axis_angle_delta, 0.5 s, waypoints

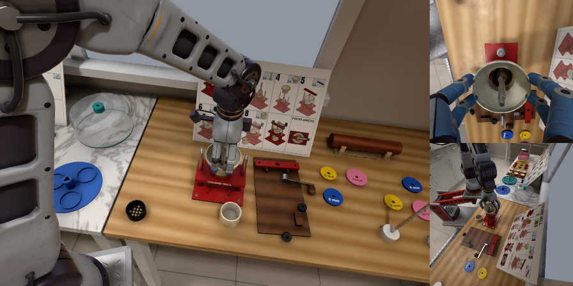R 536 -397 169, 0 0 -100, 94 -34 0, 83, tips 19 -50 147, 18 49 147, -18 49 147, -18 -50 147. Base. Camera 126 -239 708, 63 -20 -75, -23 -97 7

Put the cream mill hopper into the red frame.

position: 0.0 -0.1 -1.1; rotation: -0.81 -0.37 -0.45 0.7; gripper: 6.8; thumb: 0.0 1.2 0.0; index: 0.0 -2.2 -0.1; middle: 0.0 -2.2 -0.1; ring: 0.0 2.4 -0.2
base: 0.0 0.1 0.0
